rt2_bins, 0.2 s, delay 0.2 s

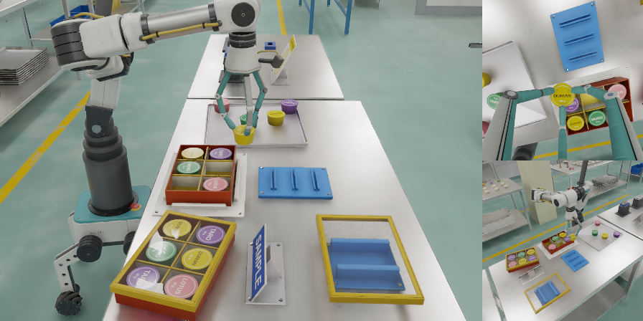R 456 -566 113, 1 1 -100, -82 -57 -2, 41, tips 0 -26 199, 24 14 199, -24 14 199. Base. Camera 317 -1563 598, 11 86 -50, 99 -13 -1

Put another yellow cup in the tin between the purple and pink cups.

0 111 113 121 128 127 142 216 128 128 128 128 128 128 128 128 128 128 128 128
